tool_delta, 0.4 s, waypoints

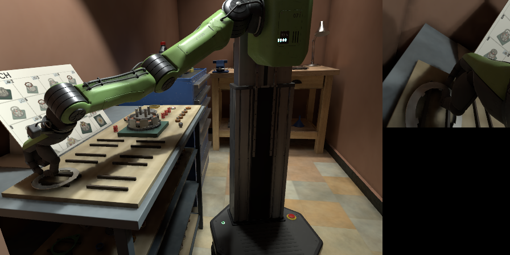R -381 285 537, -5 100 3, -92 -6 39, 1, tips 18 34 106, 18 57 108, 7 43 71, -10 40 64. Base. Camera 1121, -1 31 95, 100 5 0

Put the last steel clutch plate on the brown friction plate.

R499501484499499503499t500507497i501494497m500500499r500501498
